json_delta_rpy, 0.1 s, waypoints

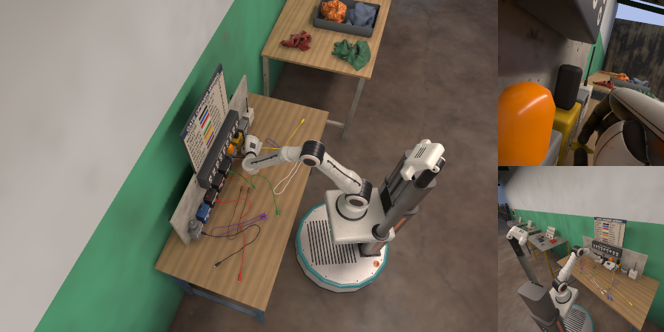R 629 -458 45, 27 -48 -83, -36 -85 38, 0, tips 23 52 155, 26 79 157, 10 64 90, -14 61 80, -31 60 72. Base. Camera 560 721 1819, 2 -50 -87, -100 5 -5

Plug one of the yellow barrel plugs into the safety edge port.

{"arm": {"position": {"x": 10.3, "y": -3.8, "z": 1.1}, "rotation": {"roll": -0.1, "pitch": -0.1, "yaw": 0.2}, "thumb": {"thumb_x": 3.4, "thumb_y": 15.9, "thumb_z": -7.3}, "index": {"index_x": 3.1, "index_y": -15.8, "index_z": -9.8}, "middle": {"middle_x": 0.0, "middle_y": -1.2, "middle_z": 0.4}, "ring": {"ring_x": -0.7, "ring_y": -0.6, "ring_z": -0.2}, "little": {"little_x": 1.0, "little_y": -0.9, "little_z": 0.4}}, "base": {"forward": -0.5, "left": -0.4, "turn_left": 0.0}}
